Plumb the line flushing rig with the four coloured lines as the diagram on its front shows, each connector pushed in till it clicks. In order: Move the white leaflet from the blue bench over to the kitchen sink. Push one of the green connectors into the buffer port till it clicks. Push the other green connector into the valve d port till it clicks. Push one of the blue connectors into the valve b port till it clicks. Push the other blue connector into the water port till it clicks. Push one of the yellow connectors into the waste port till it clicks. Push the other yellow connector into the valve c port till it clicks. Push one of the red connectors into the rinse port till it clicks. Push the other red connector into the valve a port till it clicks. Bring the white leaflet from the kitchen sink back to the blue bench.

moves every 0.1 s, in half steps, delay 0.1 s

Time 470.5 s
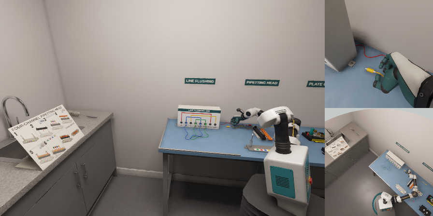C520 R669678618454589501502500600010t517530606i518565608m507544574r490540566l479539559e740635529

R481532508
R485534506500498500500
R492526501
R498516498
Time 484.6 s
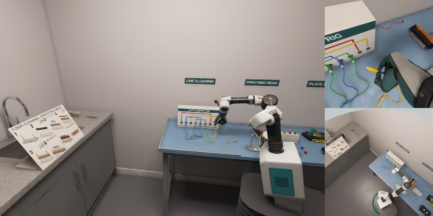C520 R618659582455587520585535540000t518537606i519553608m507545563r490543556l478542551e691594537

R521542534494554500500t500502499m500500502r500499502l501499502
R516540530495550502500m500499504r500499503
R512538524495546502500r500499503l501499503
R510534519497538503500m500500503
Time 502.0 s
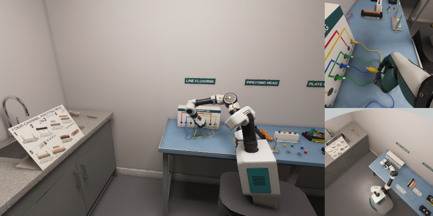C520 R578660578500587549590522461000t517536606i519553608m507544568r490541560l478541554e626591543

hold
hold
hold
hold
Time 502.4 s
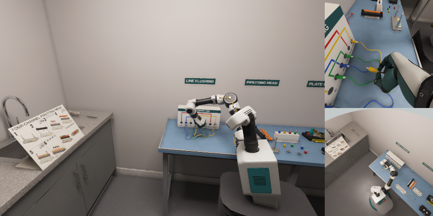C520 R579660578499587549589522461000t517536606i519553608m507544568r490541560l478541554e625591543

hold
hold
hold
hold
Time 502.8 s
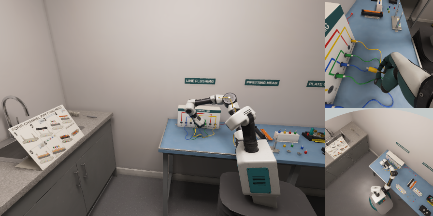C520 R579660578500587549589522461000t517536606i519553608m507544568r490541560l478541554e625591543

hold
R498498499
R495498504499498502500
R488502516499494506500
R481504531495488511500
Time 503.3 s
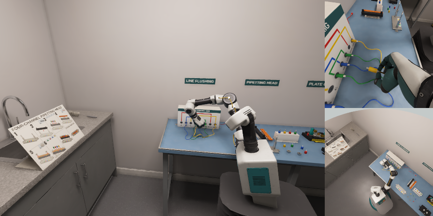C520 R578660578499587549590522461000t517536606i519553608m507544568r490541560l478541554e625591543

R473510551495482516500
R466512569494478517500
R467516579496478518500t500503499
R472518575499478516500t501504498i501496498
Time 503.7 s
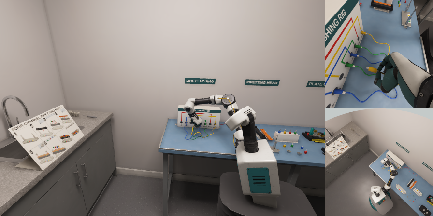C520 R572663589485589544591530471000t517536606i519553608m507544568r490541560l478541554e624595545

R483524560501482513500m500500499r500501499
R491528544502488508500t501505498m500500498r500501498l500500499
R497532527502494504500m500500497l500501498
R500532514t500503499i500498499m500500499l501500499
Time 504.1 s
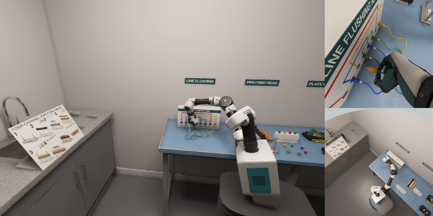C520 R567670603472587541591538482000t518536606i519553608m507544566r490542559l478541554e622601550

R501524506m500500501r500500501l501500500
R502516501r500499501l501499501
R501508498m500500502r500499502l500499502
R502502497
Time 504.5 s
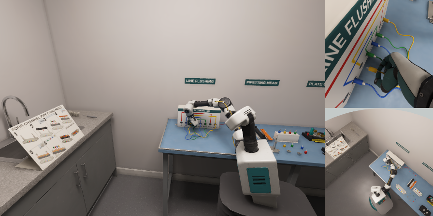C520 R567675605471587541591538483000t518536607i519553608m507544566r490542559l479540553e621603551

hold
hold
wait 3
R499496497
hold
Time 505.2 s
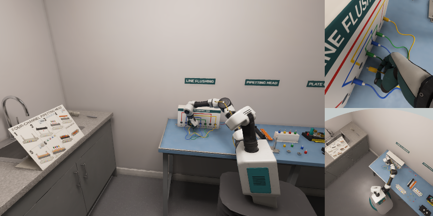C520 R567675605471587541591538483000t518536607i519553608m507544567r490541560l478540555e621603551

R500496496
hold
hold
R503496502502498501500
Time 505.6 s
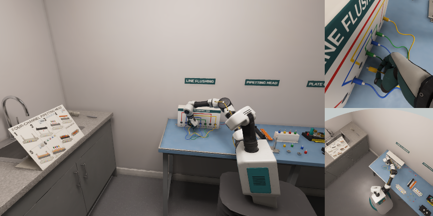C520 R566675604471587541591538483000t518536607i519553608m507544567r490541560l478540555e621603551

R505496508
R504496512
R505496515503500499500
R505498515
